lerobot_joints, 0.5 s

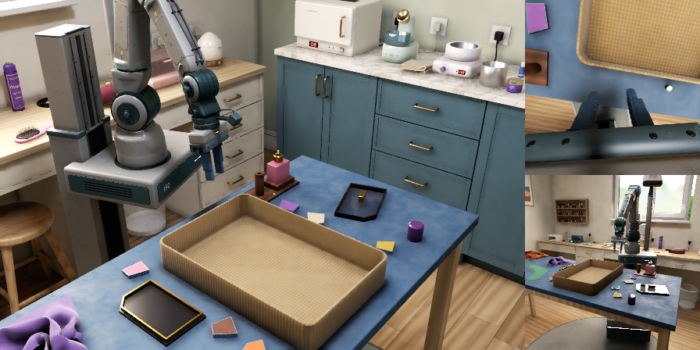R joints -10 2 -34 141 2 29 160, 341 -128 151, 14 -6 -99, -9 -99 5, 38. Torso joints 492. Base. Camera 884 -1238 783, -31 83 -46, 94 35 -1
{"j1.pos": -9.8, "j2.pos": 2.4, "j3.pos": -33.6, "j4.pos": 141.1, "j5.pos": 2.3, "j6.pos": 29.1, "j7.pos": 159.7, "grip.pos": 35, "t1.pos": 492.1, "forward.pos": 0.0, "left.pos": 0.0, "turn_left.pos": 0.0}

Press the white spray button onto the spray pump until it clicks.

{"j1.pos": 6.5, "j2.pos": 8.7, "j3.pos": -42.1, "j4.pos": 139.6, "j5.pos": 25.6, "j6.pos": 24.9, "j7.pos": 128.7, "grip.pos": 35, "t1.pos": 492.1, "forward.pos": 0.0, "left.pos": -0.2, "turn_left.pos": 0.0}
